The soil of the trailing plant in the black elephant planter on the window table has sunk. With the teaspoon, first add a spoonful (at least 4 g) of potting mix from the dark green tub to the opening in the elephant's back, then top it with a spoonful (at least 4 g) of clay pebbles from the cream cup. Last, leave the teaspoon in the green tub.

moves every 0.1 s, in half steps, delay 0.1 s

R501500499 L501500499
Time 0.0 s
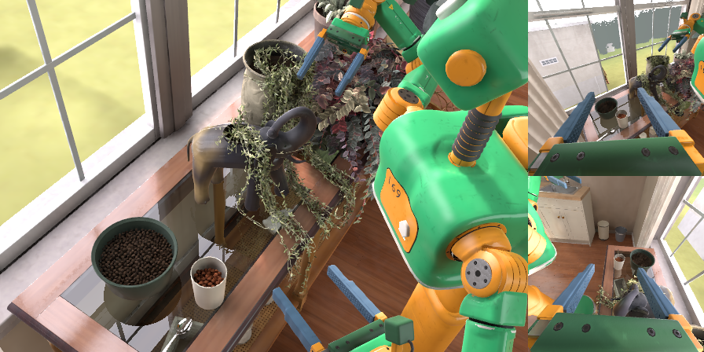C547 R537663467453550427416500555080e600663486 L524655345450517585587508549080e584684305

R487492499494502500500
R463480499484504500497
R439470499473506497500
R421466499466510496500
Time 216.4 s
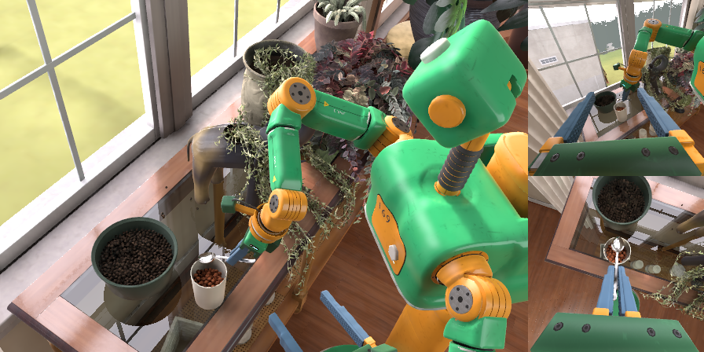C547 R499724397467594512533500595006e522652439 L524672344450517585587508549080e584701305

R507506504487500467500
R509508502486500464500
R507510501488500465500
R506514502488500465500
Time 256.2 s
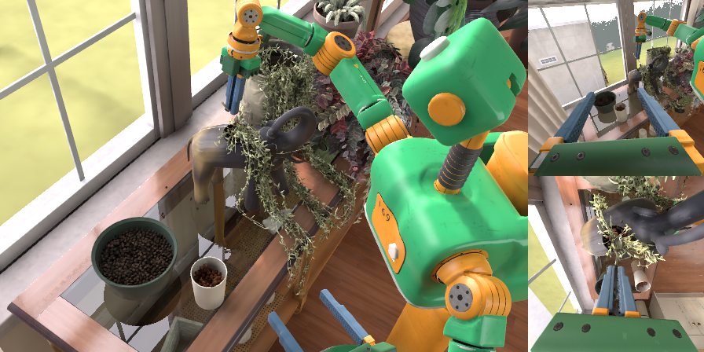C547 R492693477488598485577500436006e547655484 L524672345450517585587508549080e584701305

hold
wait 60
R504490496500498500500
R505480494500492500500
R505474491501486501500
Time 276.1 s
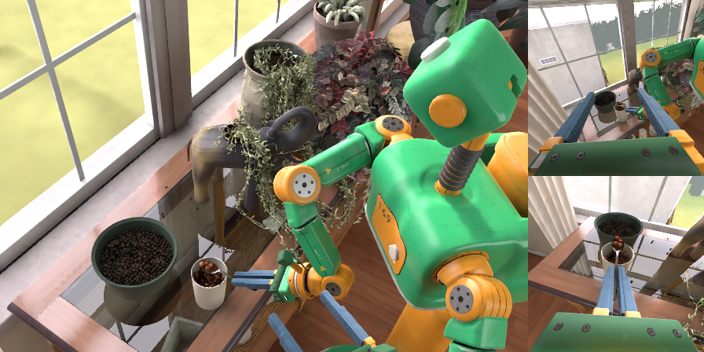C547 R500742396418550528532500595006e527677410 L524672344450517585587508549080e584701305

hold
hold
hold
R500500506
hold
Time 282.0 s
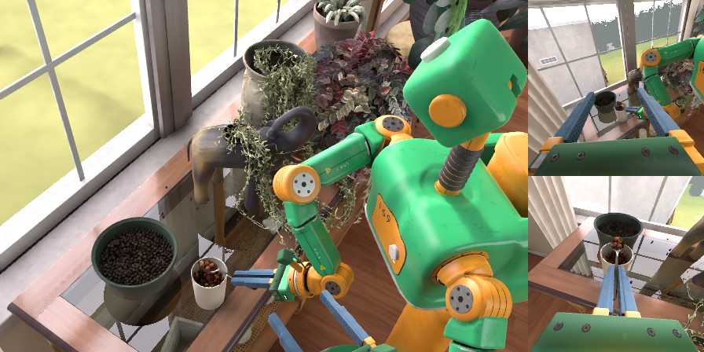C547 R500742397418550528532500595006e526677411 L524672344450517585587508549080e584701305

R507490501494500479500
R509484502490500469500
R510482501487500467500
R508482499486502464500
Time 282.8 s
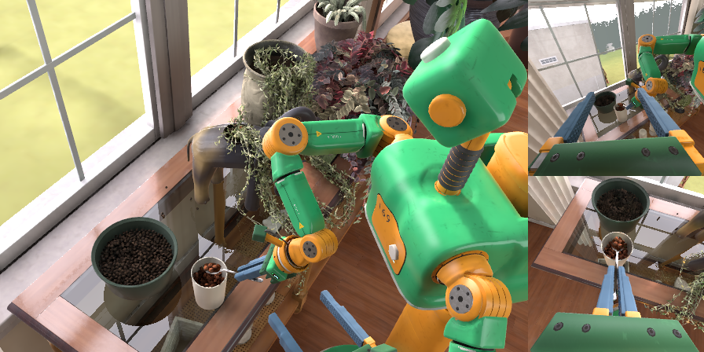C547 R503736396447583518533500595006e520663431 L524672344450517585587508549080e585701305

R500482503486500464500
R499484504486500464500
R499486504486500464500
R497488503488500465500
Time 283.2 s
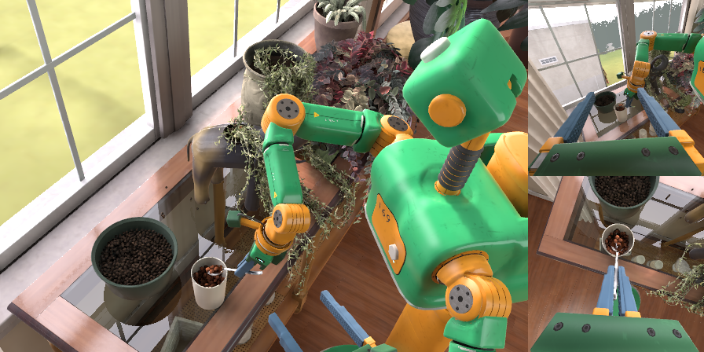C547 R502732396472596510533500595006e519661441 L524672344450517585587508549080e585701305

R496490504487500467500
R495492506488500468500
R495494506488500468500
R493500505490500472500
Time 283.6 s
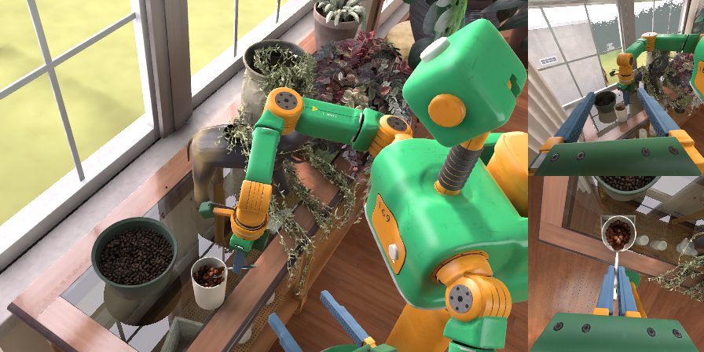C547 R501730397501600500533500595006e519664445 L524672344450517585587508549080e585701305

R493506505493500478500
R496512504496500486500
R499516504497500492500
R499518504
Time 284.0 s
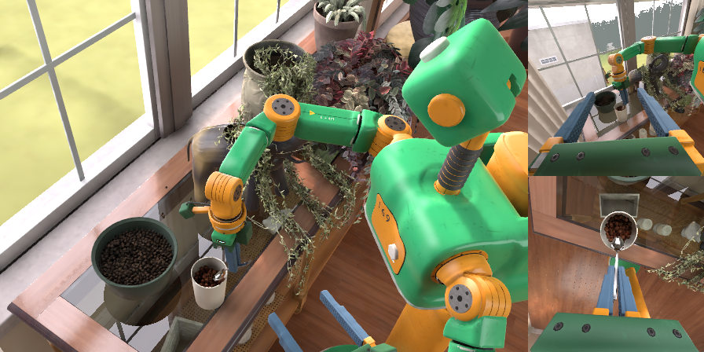C547 R500732397513599496533500595006e519668444 L524672344450517585587508549080e585701305

R496520504499500499500
R495522506
R493522505
R493524505500500506500
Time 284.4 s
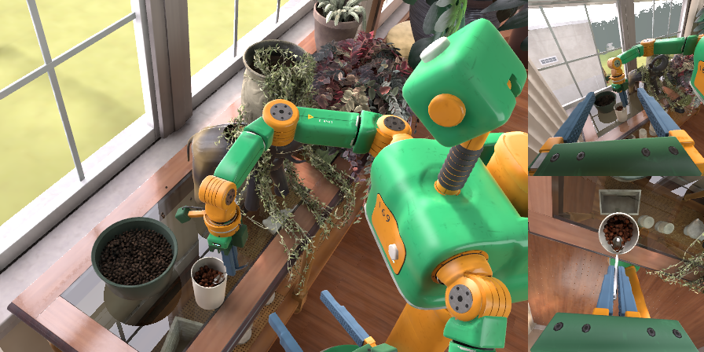C547 R499737398515599495533500595006e518670443 L524672344450517585587508549080e585701305

R490524505502500510500
R492520506504500511500
R490516505505500512500
R489516506505500518500
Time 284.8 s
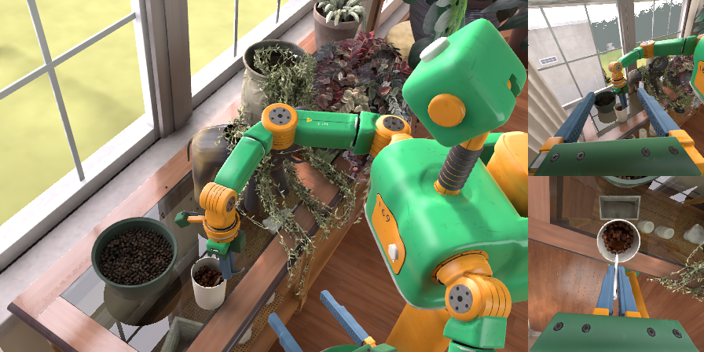C547 R497741398509600497533500595006e518672443 L524672344450517585587508549080e585701305

R489514506506500521500
R495512506506500521500e503490500
R500508503507500519500
R504504501507500517500
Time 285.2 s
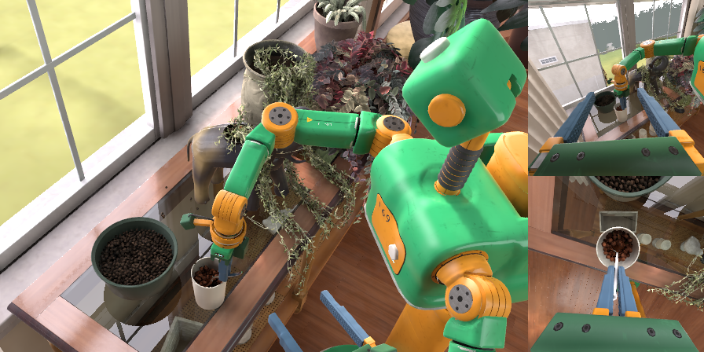C547 R495744399494600501533500595006e518670444 L524672344450517585587508549080e585701305

R507502501507500517500
R507500501507500517500
R508498499507500517500
R510498498505500518500
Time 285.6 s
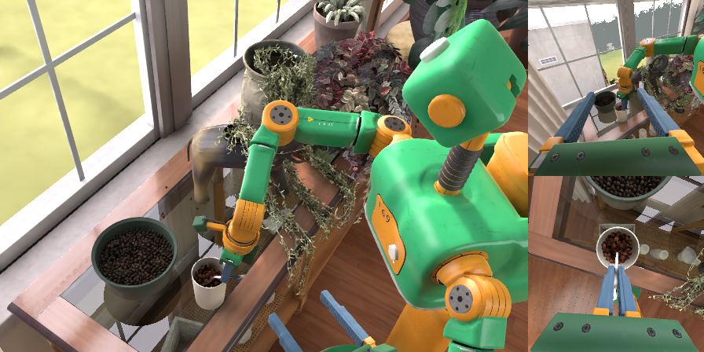C547 R495744399482598506533500595006e518669442 L524672344450517585587508549080e585701305

R511498499507500519500
R511500499509500524500
R513500498510500525500
R513500498509500526500
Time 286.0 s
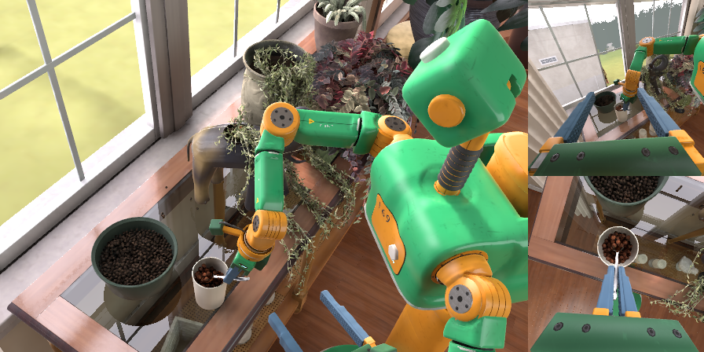C547 R497744398465593512533500595006e518668438 L524672344450517585587508549080e585701305

R511502499510500528500
R511504499512500529500
R510504501512500529500
R508504499510500528500
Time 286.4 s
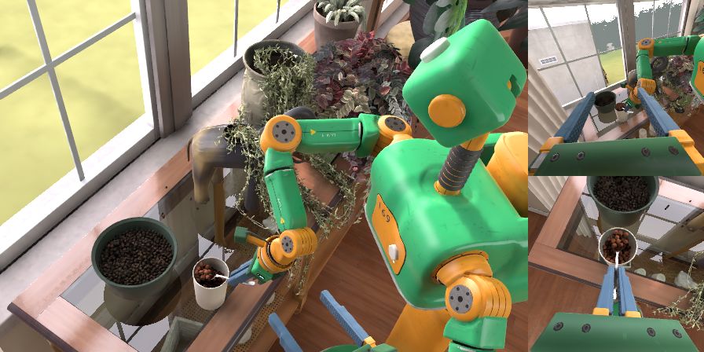C547 R499744397446582519533500595006e519670428 L524672344450517585587508549080e584701305

R507502501509500529500
R504498501510500531500
R503494503510500531500
R501492501512500529500
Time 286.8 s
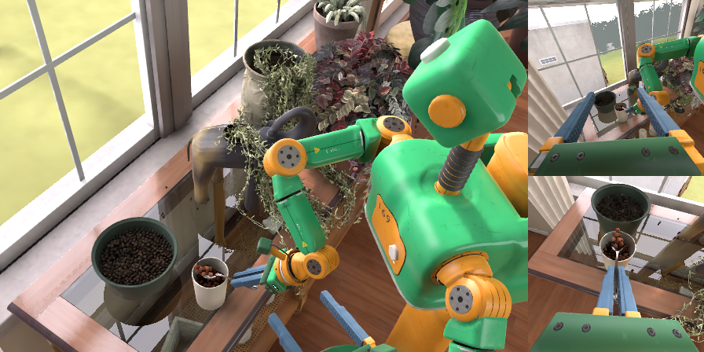C547 R500744397430567524532500595006e522675418 L524672344450517585587508549080e584701305

R500490503510500528500e520516459
R500490503507500522500
R500492503504500514500
R500496503502500507500
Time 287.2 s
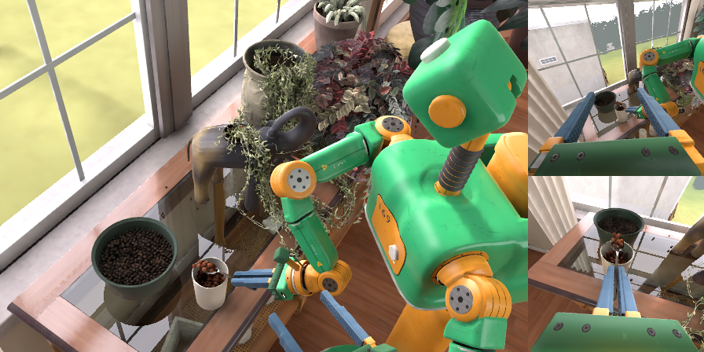C547 R500742397419552528532500595006e526678412 L524672344450517585587508549080e584701305

hold
R503500503
hold
hold
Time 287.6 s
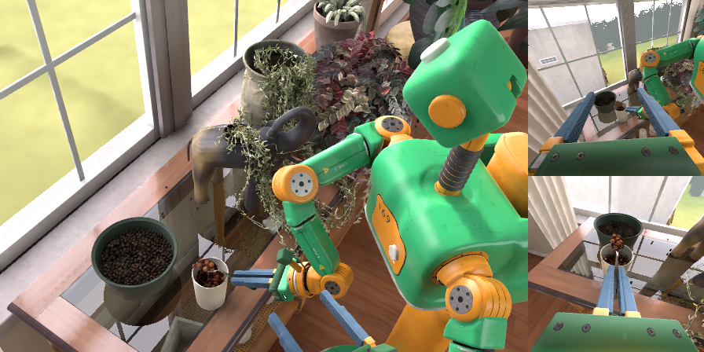C547 R500742397418550528532500595006e526679412 L524672344450517585587508549080e584701305

R501500501
hold
hold
hold
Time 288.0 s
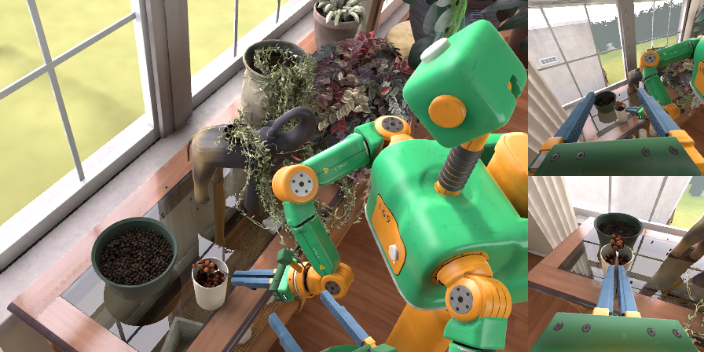C547 R500742397418550528532500595006e526679412 L524672344450517585587508549080e584701305

hold
hold
hold
hold
hold
